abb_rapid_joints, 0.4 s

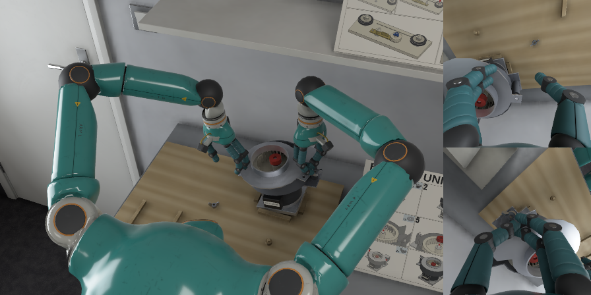R joints 113 52 -91 86 112 -90 -89, 487 -144 209, -9 -7 -99, -80 59 3, 0, tips 0 -3 144, 12 5 145, -12 -5 142. L joints 123 55 -103 104 -63 64 141, 447 75 196, 3 -14 -99, 24 96 -12, 68, tips 0 39 145, 12 -42 147, -12 -49 146. Torso joints 478. Base. Camera -441 -354 1207, 64 32 -70, 39 -92 -6
T_ROB_R: MoveAbsJ [113.0,51.7,-90.9,86.1,112.5,-90.1,-88.6], vmax, fine, tool0;
T_ROB_R: g_MoveTo 0.0;
T_ROB_R: Set_thumb [0.0,-2.6,144.2];
T_ROB_R: Set_index [11.5,4.6,144.9];
T_ROB_R: Set_middle [-11.5,-5.4,142.1];
T_ROB_L: MoveAbsJ [122.7,54.7,-102.9,103.6,-62.5,64.2,140.6], vmax, fine, tool0;
T_ROB_L: g_MoveTo 67.5;
T_ROB_L: Set_thumb [0.0,39.2,145.2];
T_ROB_L: Set_index [11.5,-41.7,146.9];
T_ROB_L: Set_middle [-11.5,-49.3,146.0];
Set_torso [478.0];
Set_base [0.0,0.0,0.0];

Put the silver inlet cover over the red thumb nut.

T_ROB_R: MoveAbsJ [113.0,50.8,-90.8,85.8,112.7,-89.5,-88.2], vmax, fine, tool0;
T_ROB_R: g_MoveTo 0.1;
T_ROB_R: Set_thumb [0.0,20.4,129.2];
T_ROB_R: Set_index [11.5,-12.6,136.0];
T_ROB_R: Set_middle [-11.5,-15.3,135.0];
T_ROB_L: MoveAbsJ [123.0,52.9,-103.9,102.5,-62.8,65.7,141.3], vmax, fine, tool0;
T_ROB_L: g_MoveTo 32.9;
T_ROB_L: Set_thumb [0.0,22.0,142.6];
T_ROB_L: Set_index [11.5,-23.5,145.2];
T_ROB_L: Set_middle [-11.5,-25.1,145.0];
Set_base [0.0,0.1,0.1];
